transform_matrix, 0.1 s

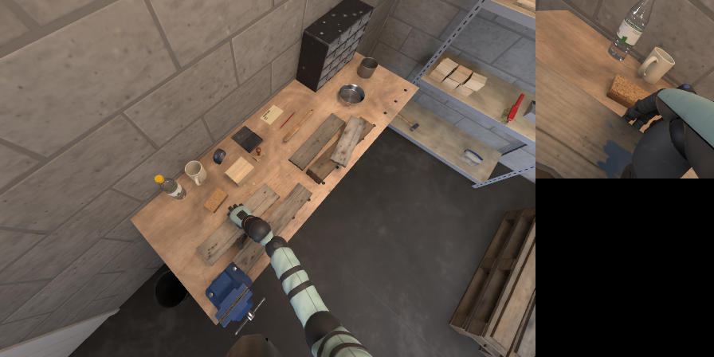R 429 -57 57, 2 4 -100, 100 -1 2, 95, tips 15 -11 123, 25 100 125, 5 100 125, -16 100 122, -38 94 107. Base. Camera 238 -41 953, 25 -26 -93, -73 -68 0
matrix: 0.014 1.000 0.025 0.429 0.999 -0.015 0.043 -0.057 0.043 0.024 -0.999 0.057; gripper: 0.095; thumb: 0.015 -0.011 0.123; index: 0.025 0.100 0.125; middle: 0.005 0.100 0.125; ring: -0.016 0.100 0.122; little: -0.038 0.094 0.107
base: 0.000 0.000 0.000

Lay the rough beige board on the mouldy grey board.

matrix: 0.013 1.000 0.024 0.429 0.999 -0.014 0.043 -0.057 0.043 0.023 -0.999 0.079; gripper: 0.081; thumb: 0.016 0.020 0.127; index: 0.024 0.083 0.128; middle: 0.005 0.092 0.125; ring: -0.015 0.096 0.122
